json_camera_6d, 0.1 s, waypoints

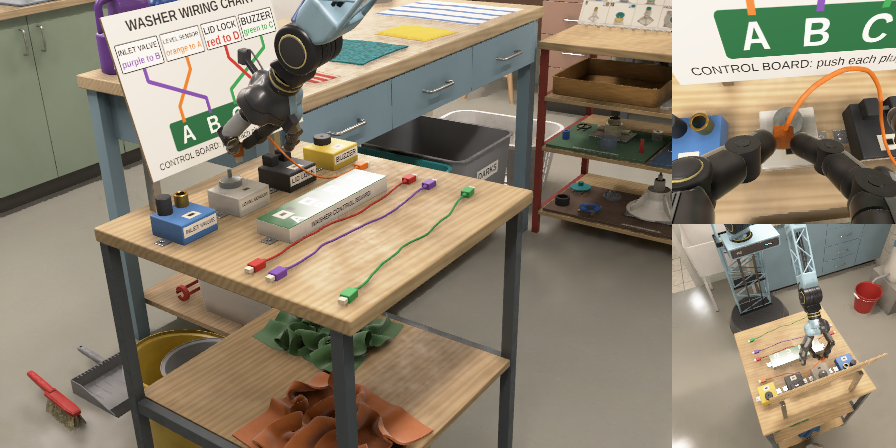R -168 -148 1508, -45 49 75, 72 -30 63, 11, tips 0 -19 176, 30 95 176, 0 16 178, -30 94 176. Base. Camera 619, -5 -91 -41
{"arm": {"position": [-0.168, -0.148, 1.508], "rotation": [-0.529, -0.821, 0.215, 0.717, -0.297, 0.631], "gripper": 0.011, "thumb": [0.000, -0.019, 0.176], "index": [0.030, 0.095, 0.176], "middle": [0.000, 0.016, 0.178], "ring": [-0.030, 0.094, 0.176]}, "base": [0.000, 0.000, 0.000]}

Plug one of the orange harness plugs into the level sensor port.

{"arm": {"position": [-0.164, -0.123, 1.536], "rotation": [-0.563, -0.827, 0.012, 0.631, -0.420, 0.652], "gripper": 0.001, "thumb": [0.000, -0.010, 0.172], "index": [0.030, 0.095, 0.176], "middle": [0.000, 0.000, 0.172], "ring": [-0.030, 0.095, 0.176]}, "base": [0.000, 0.000, 0.000]}
